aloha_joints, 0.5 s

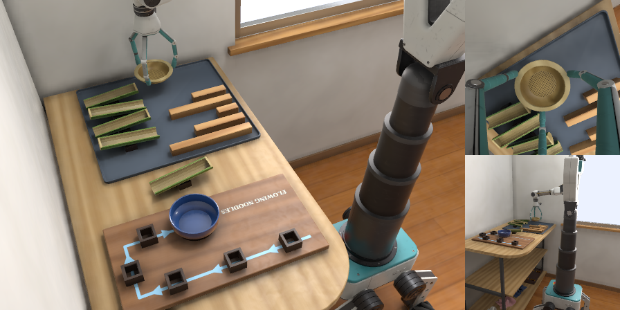R joints 33 60 -39 73 66 -81 -117, 511 -612 855, 0 0 -100, -50 87 0, 118, tips 0 -66 199, 57 33 199, -57 33 200. Torso joints 489. Base. Camera 774 626 1726, -28 -64 -71, -92 40 0
[0.583, 1.052, -0.687, 1.276, 1.159, -1.417, -2.041, 0.68, 0.000, -0.066, 0.199, 0.057, 0.033, 0.199, -0.057, 0.033, 0.200, 0.489, 0.000, 0.000, 0.000]

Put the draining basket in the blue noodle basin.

[0.589, 1.069, -0.679, 1.300, 1.171, -1.440, -2.034, 0.59, 0.000, -0.061, 0.199, 0.051, 0.029, 0.200, -0.050, 0.029, 0.200, 0.489, 0.000, 0.000, 0.000]
